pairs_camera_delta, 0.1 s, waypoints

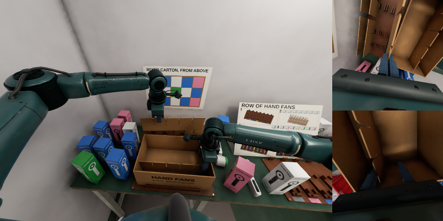R 163 231 504, 0 81 59, 7 -59 80, 53. L -32 43 531, 1 71 71, 1 71 -71, 2. Base. Head 5 36. Camera 577, 0 -81 -59

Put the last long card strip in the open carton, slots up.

R: position x=+0 y=+0 z=+0 rotation rx=+0.5 ry=+0.0 rz=+0.0 | L: position x=+7 y=+23 z=-53 rotation rx=-7.7 ry=-2.9 rz=-2.7 grip=-2 | base forward=+0 left=+0 turn_left=+0.0 | head pan=+0.3 tilt=-0.1
